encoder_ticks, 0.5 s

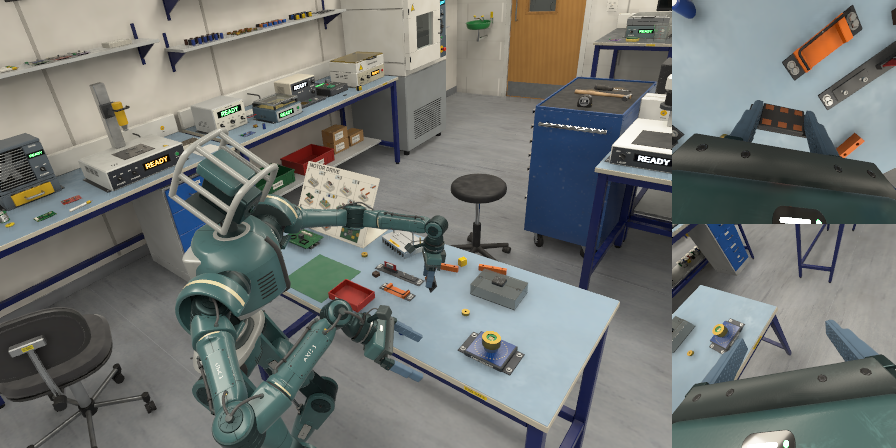R joints 70 58 -60 125 41 -76 -122, 536 -221 1072, 82 6 -57, 8 -100 0, 110. L joints 63 42 -58 67 71 -102 30, 527 341 866, -16 -3 -99, -18 98 0, 57. Torso joints 387. Base. Camera 620 -1006 1883, -24 83 -50, 97 22 -12
2840,2712,1360,3471,2517,1188,665,110,2763,2526,1387,2809,2856,892,2387,57,387,0,0,2048

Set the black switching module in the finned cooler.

2839,2713,1360,3471,2517,1188,666,110,2788,2526,1347,2843,2836,874,2071,51,387,0,0,2048
